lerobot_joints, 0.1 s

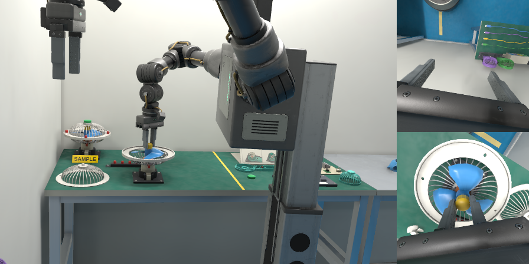R joints 101 65 -119 130 -73 -8 -163, 366 -400 942, 0 0 -100, 70 72 0, 27. L joints -30 147 40 89 -84 46 126, 497 392 1293, 0 0 -100, 0 100 0, 110. Torso joints 794. Base. Camera 300 1204 1368, -8 -97 -22, -100 6 7
{"right_j1.pos": 101.3, "right_j2.pos": 64.9, "right_j3.pos": -118.8, "right_j4.pos": 129.9, "right_j5.pos": -72.6, "right_j6.pos": -8.1, "right_j7.pos": -163.3, "right_grip.pos": 25, "left_j1.pos": -30.2, "left_j2.pos": 146.6, "left_j3.pos": 39.7, "left_j4.pos": 89.4, "left_j5.pos": -83.8, "left_j6.pos": 46.2, "left_j7.pos": 126.4, "left_grip.pos": 100, "t1.pos": 794.0, "forward.pos": 0.0, "left.pos": 0.0, "turn_left.pos": 0.0}

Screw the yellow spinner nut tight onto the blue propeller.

{"right_j1.pos": 102.3, "right_j2.pos": 64.8, "right_j3.pos": -119.5, "right_j4.pos": 130.0, "right_j5.pos": -72.5, "right_j6.pos": -7.7, "right_j7.pos": -139.6, "right_grip.pos": 0, "left_j1.pos": -30.1, "left_j2.pos": 146.9, "left_j3.pos": 39.5, "left_j4.pos": 88.8, "left_j5.pos": -84.1, "left_j6.pos": 46.6, "left_j7.pos": 125.8, "left_grip.pos": 100, "t1.pos": 791.2, "forward.pos": 0.0, "left.pos": 0.0, "turn_left.pos": 0.0}
